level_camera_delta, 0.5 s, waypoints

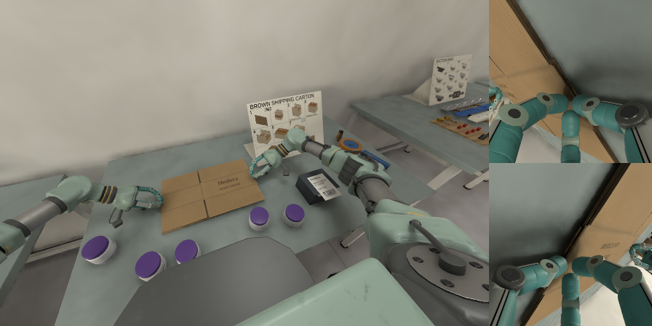R 45 565 501, -72 64 -26, -60 -77 -22, 7, tips 0 -13 147, 9 5 146, -10 6 147. L -344 573 358, 69 68 25, -64 73 -24, 6, tips 0 10 146, 9 -6 147, -10 -5 147. Base. Head -20 44. Camera 592, 0 70 71, 100 0 0

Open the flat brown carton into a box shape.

R481439493500500500498t500503499i500501500m500500500 L500501500500501500501t500502501i500501500m500500500 B500500500
